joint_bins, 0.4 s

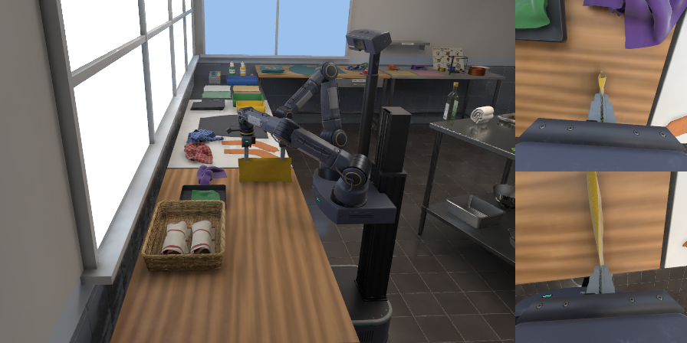R joints -27 8 -10 125 -22 55 33, 323 -168 139, 0 0 -100, -4 -100 0, 2. L joints -27 73 44 46 -54 90 58, 505 -175 137, 0 0 -100, -4 -100 0, 2. Torso joints 490. Base. Camera 616 1813 905, -8 -92 -39, -100 8 2

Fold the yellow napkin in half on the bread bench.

124 132 129 129 123 127 137 11 134 125 130 138 129 120 130 0 128 128 128 128
